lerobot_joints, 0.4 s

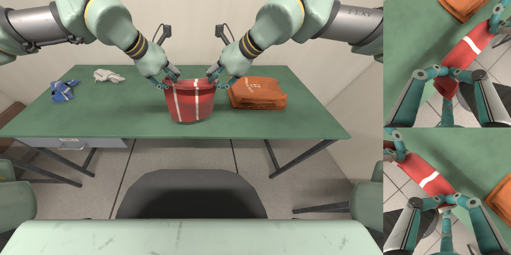R joints 113 41 -92 115 -108 76 -48, 511 -81 1106, 39 40 -83, 32 -91 -28, 3, tips 0 -12 144, 7 1 142, -9 4 144. L joints 112 40 -91 115 -110 77 -47, 512 71 1106, 40 -40 -83, -32 -90 28, 4, tips 0 11 143, 9 0 142, -9 -4 143. Torso joints 336. Base. Head 0 52. Camera 101 0 1363, 61 0 -79, 0 -100 0
{"right_j1.pos": 112.9, "right_j2.pos": 41.0, "right_j3.pos": -92.4, "right_j4.pos": 115.3, "right_j5.pos": -108.4, "right_j6.pos": 76.4, "right_j7.pos": -48.4, "right_grip.pos": 2, "right_thumb_x.pos": 0.0, "right_thumb_y.pos": -11.7, "right_thumb_z.pos": 143.9, "right_index_x.pos": 7.0, "right_index_y.pos": 0.6, "right_index_z.pos": 142.4, "right_middle_x.pos": -9.5, "right_middle_y.pos": 4.3, "right_middle_z.pos": 144.1, "left_j1.pos": 111.9, "left_j2.pos": 39.7, "left_j3.pos": -91.3, "left_j4.pos": 115.2, "left_j5.pos": -109.8, "left_j6.pos": 76.9, "left_j7.pos": -47.3, "left_grip.pos": 3, "left_thumb_x.pos": 0.0, "left_thumb_y.pos": 11.1, "left_thumb_z.pos": 142.7, "left_index_x.pos": 8.8, "left_index_y.pos": -0.1, "left_index_z.pos": 142.5, "left_middle_x.pos": -9.2, "left_middle_y.pos": -4.0, "left_middle_z.pos": 143.2, "t1.pos": 336.0, "forward.pos": 0.0, "left.pos": 0.0, "turn_left.pos": 0.0, "pan.pos": 0.0, "tilt.pos": 52.1}

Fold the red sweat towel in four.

{"right_j1.pos": 112.9, "right_j2.pos": 41.0, "right_j3.pos": -92.5, "right_j4.pos": 115.4, "right_j5.pos": -108.5, "right_j6.pos": 76.4, "right_j7.pos": -48.4, "right_grip.pos": 21, "right_thumb_x.pos": 0.0, "right_thumb_y.pos": 14.7, "right_thumb_z.pos": 125.5, "right_index_x.pos": -23.5, "right_index_y.pos": -13.6, "right_index_z.pos": 113.7, "right_middle_x.pos": 24.0, "right_middle_y.pos": -13.7, "right_middle_z.pos": 113.0, "left_j1.pos": 111.9, "left_j2.pos": 39.7, "left_j3.pos": -91.3, "left_j4.pos": 115.2, "left_j5.pos": -109.8, "left_j6.pos": 76.9, "left_j7.pos": -47.3, "left_grip.pos": 19, "left_thumb_x.pos": 0.0, "left_thumb_y.pos": -11.4, "left_thumb_z.pos": 127.2, "left_index_x.pos": -23.3, "left_index_y.pos": 12.9, "left_index_z.pos": 114.4, "left_middle_x.pos": 22.6, "left_middle_y.pos": 13.3, "left_middle_z.pos": 115.1, "t1.pos": 336.0, "forward.pos": -0.2, "left.pos": -0.1, "turn_left.pos": 0.0, "pan.pos": -0.2, "tilt.pos": 52.0}
